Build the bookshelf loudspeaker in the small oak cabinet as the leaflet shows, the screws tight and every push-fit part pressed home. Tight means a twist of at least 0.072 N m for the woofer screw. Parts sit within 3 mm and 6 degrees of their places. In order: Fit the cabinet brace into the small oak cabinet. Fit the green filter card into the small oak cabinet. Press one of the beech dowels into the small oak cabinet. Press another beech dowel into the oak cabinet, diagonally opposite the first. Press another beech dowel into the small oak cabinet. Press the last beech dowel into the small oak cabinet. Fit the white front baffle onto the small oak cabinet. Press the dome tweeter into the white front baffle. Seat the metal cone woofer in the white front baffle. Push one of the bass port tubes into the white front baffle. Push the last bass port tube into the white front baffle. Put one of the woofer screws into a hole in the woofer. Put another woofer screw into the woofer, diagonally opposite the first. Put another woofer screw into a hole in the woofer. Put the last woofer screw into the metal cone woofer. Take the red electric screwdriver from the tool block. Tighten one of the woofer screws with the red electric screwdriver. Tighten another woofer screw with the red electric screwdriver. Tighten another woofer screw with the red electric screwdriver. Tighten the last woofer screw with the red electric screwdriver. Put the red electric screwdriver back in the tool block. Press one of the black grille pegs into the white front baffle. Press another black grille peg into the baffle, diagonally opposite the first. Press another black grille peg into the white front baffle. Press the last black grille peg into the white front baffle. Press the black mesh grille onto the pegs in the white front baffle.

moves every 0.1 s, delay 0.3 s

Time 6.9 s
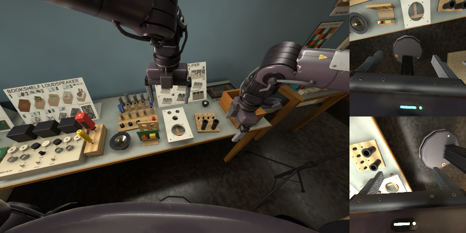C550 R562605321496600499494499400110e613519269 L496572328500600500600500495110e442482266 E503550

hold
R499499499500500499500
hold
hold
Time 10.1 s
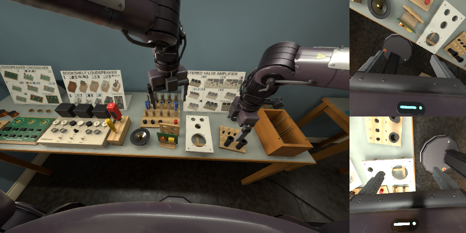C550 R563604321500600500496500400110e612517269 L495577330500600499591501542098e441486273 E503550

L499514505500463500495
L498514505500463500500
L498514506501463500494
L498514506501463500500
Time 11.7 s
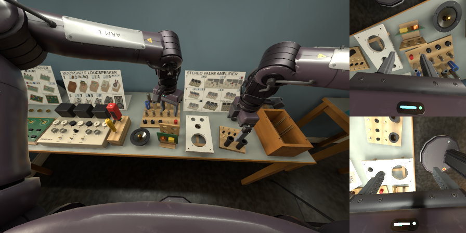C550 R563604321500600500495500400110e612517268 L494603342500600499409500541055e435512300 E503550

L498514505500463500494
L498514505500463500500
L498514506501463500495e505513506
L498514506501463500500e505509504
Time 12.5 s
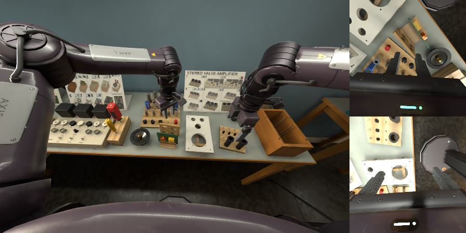C550 R563604321500600500495500400110e612517268 L493617349500600500430500429028e435527307 E503550

L498530503500474500500
L498528501500485500500
L499520500501495500500
L499510499
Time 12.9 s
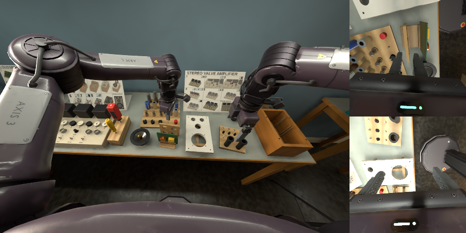C550 R563604321500600500495500400110e612517268 L493625352500600500470499405024e437531309 E503550

hold
hold
hold
hold
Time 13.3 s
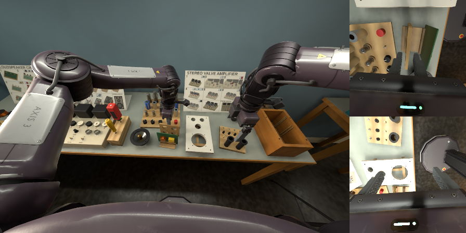C550 R563605321500600500496500400110e612517268 L493634352500600500483500401024e438537310 E503550

hold
L498499498
hold
hold
hold
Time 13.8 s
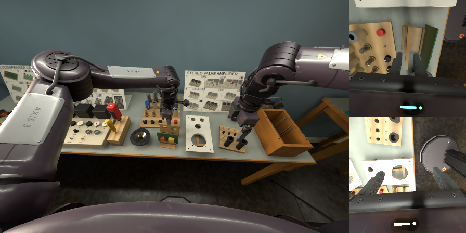C550 R563605321500600500495500400110e612517268 L493634352500600500483500401024e437537310 E503550

L498507499
L498514499
L498517499
L499516500500499499500
L499515499
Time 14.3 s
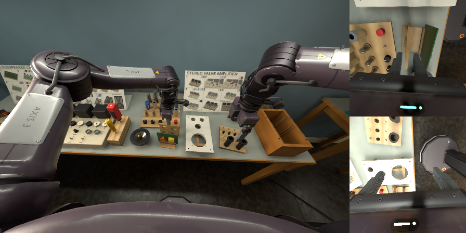C550 R563604321500600500496500400110e612517268 L493635352500600500483500401024e437538310 E503550

L499512498
L499511498
L499509499
L499505499
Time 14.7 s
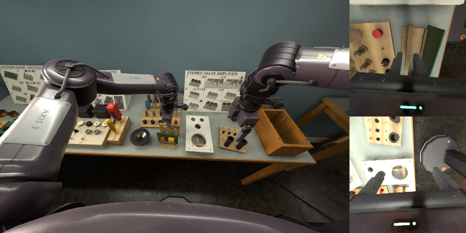C550 R563605321500600500495500400110e612517268 L492642352500600500484500401024e438542311 E503550

L499501499
hold
L499499499500500500476
hold
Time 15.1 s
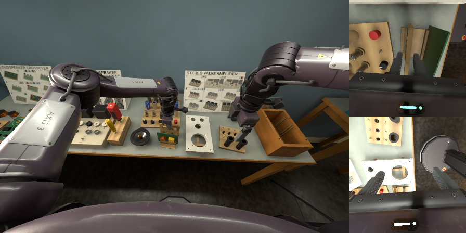C550 R563604321500600500496500400110e612517268 L492647352500600500484500401024e438545311 E503550

hold
hold
hold
hold
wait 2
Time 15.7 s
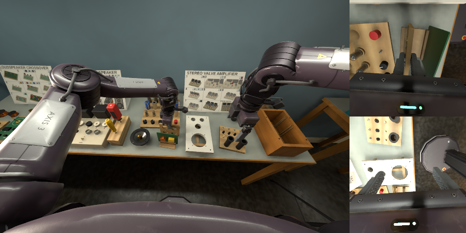C550 R563604321500600500495500400110e612517268 L493647352500600500484500401009e438545311 E503550

L499495498
L499489498
L499480499
L499473499e500484498
R494500499500500500495 L499464499e500480497
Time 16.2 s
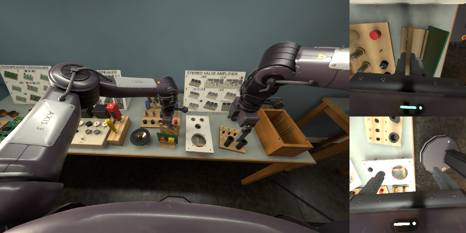C550 R563605321500600500495500400110e612517268 L493645352500600500484500401008e438545311 E503550

R487503501 L498457498e498476495
R475505504500501500484 L497452498e497473493
R463508506500502500500 L494450498e499469491
R455510507500502500471 L487454494e493468488
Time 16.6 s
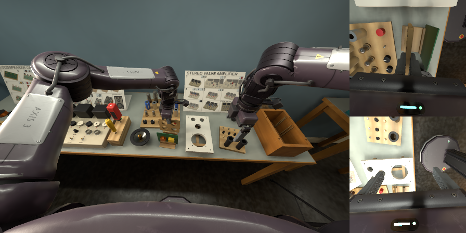C550 R561605322500600500495500400110e611516270 L492630352500600500484500401008e436535309 E503550

R452512508501502500500 L476461489e483467484
R451512508501502500487 L465469484e472474482
R450511508500502500500 L459476481e465484482
R450511508500502500487 L456482480e463491481
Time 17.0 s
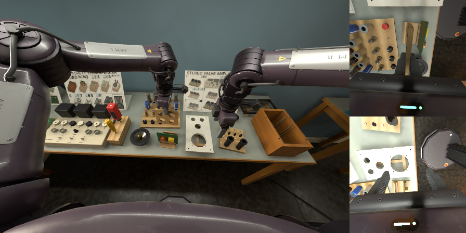C550 R546609325500600499493499400081e602515279 L489612351500600500484500401008e433524305 E503550

R451512508501502501500 L456483480e464491478
R452512509501503501488 L457483480e467490475
R452512509 L458482480e469492474
R453512508500502500487 L458482480e472492472
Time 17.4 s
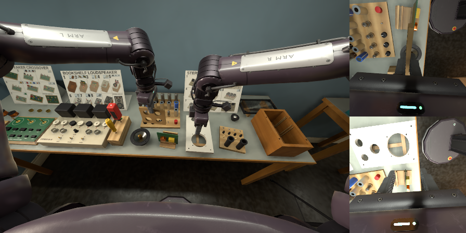C550 R524615329501600499490499401056e586517292 L471602343501600500484500401008e418515296 E503550

R453512508500502500500 L457482480e475491469
R458517507501502501494 L459483481e476495470
R468525505501502501500 L462484482
R481527503 L470486485
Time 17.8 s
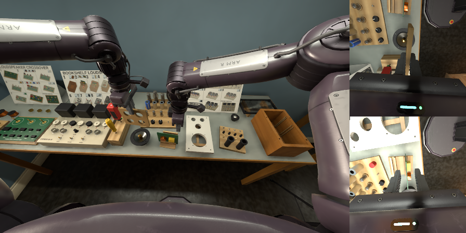C550 R501621334501600499486499401031e561523301 L450593334501600500484500401008e399510279 E503550

R493523501 L480490489
R500514500 L489494494
R502506499 L497497497
hold
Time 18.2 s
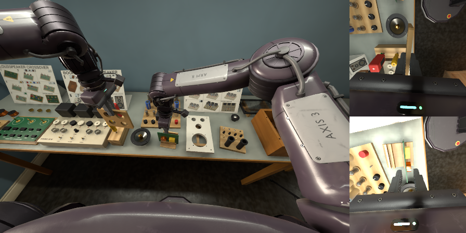C550 R491631336500600499484499401025e553530303 L437588328501600500484500401008e392511271 E503550

hold
hold
hold
hold
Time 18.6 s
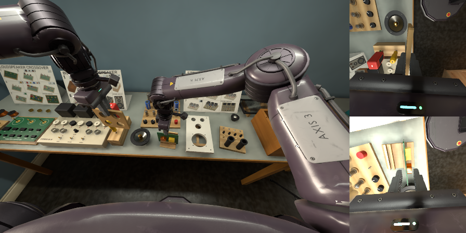C550 R491634336500600500484500401025e551532304 L435588327500600500484500401008e390512268 E503550

R502498498 L503498498
hold
L502499498
hold
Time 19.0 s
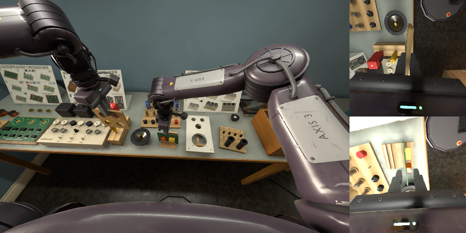C550 R491634336500600500484500401025e551532304 L435588327500600500484500401008e390512268 E503550

hold
R501507501
R502514504500501500500
R503517505
R503517504
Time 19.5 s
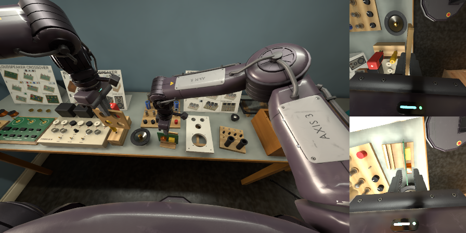C550 R491634336500600500484500401025e551533304 L435588327500600500484500401008e390512268 E503550

R501515501
R501513499
R501511498
R501510498
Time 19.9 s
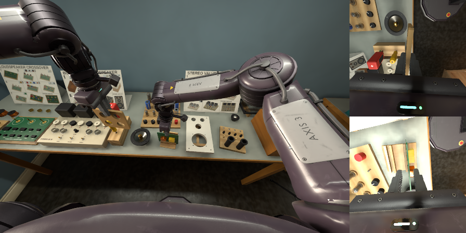C550 R491641338500600500483500401025e550537305 L435588327500600500484500401008e390512268 E503550

R501506499
hold
hold
R501499498500501500475
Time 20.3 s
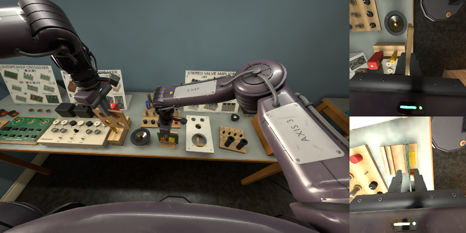C550 R491646338500600500483500401025e549541305 L435588327500600500484500401008e390512268 E503550

hold
R501499499
hold
hold
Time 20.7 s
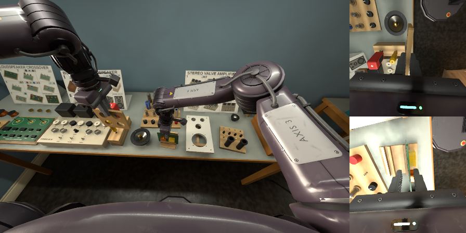C550 R491647338500600500483500402025e549541305 L435588327500600500484500401008e390512268 E503550

hold
R501498498
R501492499e499494499
R501483499e500488498
R501474499
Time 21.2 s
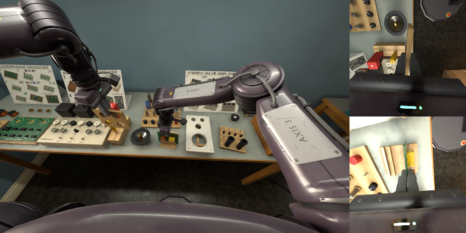C550 R491647338500600500482500402003e549541305 L435588327500600500484500401008e390512268 E503550

R501467498
R502458499
R502451498
R505449498e506471491
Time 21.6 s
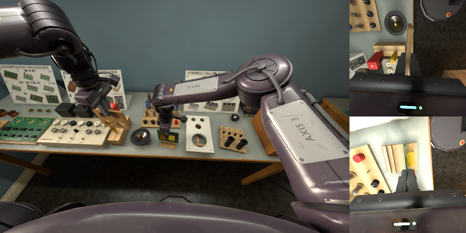C550 R491638338500600500482500402002e550534304 L435588327500600500484500401008e390512268 E503550

R510451496e509472490
R523458493e522476490
R535467490e533480490
R544475489e539484489
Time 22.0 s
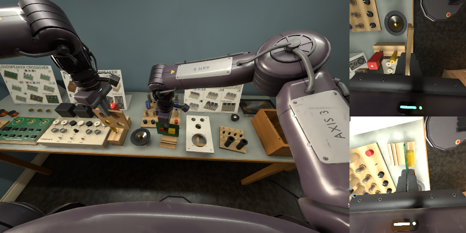C550 R492620338500600500482500402002e553525302 L435588327500600500484500401008e390512268 E503550

R548480488e541488487
R548483487e539485481
R547483487e535481476
R547482487e535485475
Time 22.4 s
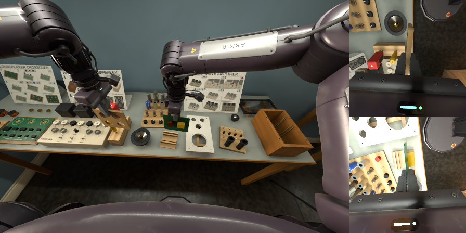C550 R505605334500600500482500402002e568515297 L435588327500600500484500401008e390512269 E503550

R547482487e536492476
R548483487e535496475
R548483488e533497473
R546484488e526493471
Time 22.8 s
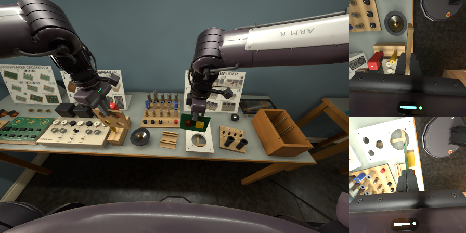C550 R528597329500600500482500402002e590508284 L435587327500600500484500401008e390512268 E503550

R542485489e520491470
R531488491e514495478
R520492494e508499488
R509496497e503499496
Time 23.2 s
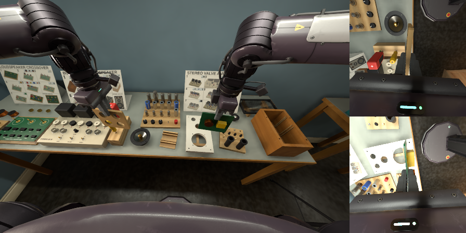C550 R546591324500600500482500402002e600506274 L435587327500600500484500401008e389512268 E503550

hold
R500499499
hold
E498499
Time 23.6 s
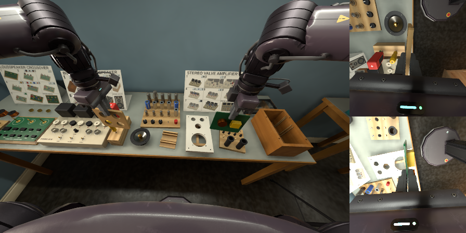C550 R556587322500600500482500402002e605505267 L435587327500600500484500401008e389512269 E503550

E483492
E456479
E422462
E391447
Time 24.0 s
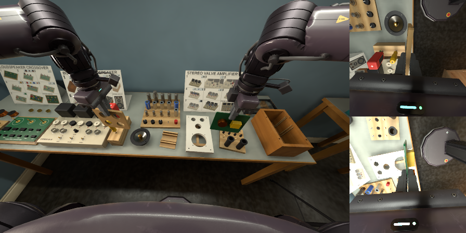C550 R556587322500600500482500402002e605505266 L435587327500600500484500401008e389512268 E503550

E370437
E363434
E369437
R501499499 E390447
